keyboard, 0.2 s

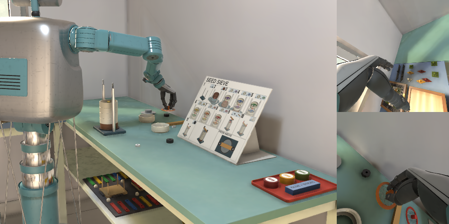R 0 432 2127, 0 100 1, 88 -1 48, 7, tips 15 36 124, 24 57 125, 7 58 125. L -856 174 2189, 0 100 0, -28 0 -96, 96, tips 15 12 123, 24 -106 124, 7 -106 125. Base. Camera 1273, 0 21 98, 100 0 0

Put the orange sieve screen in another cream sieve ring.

R> a42 r2 s5 x7
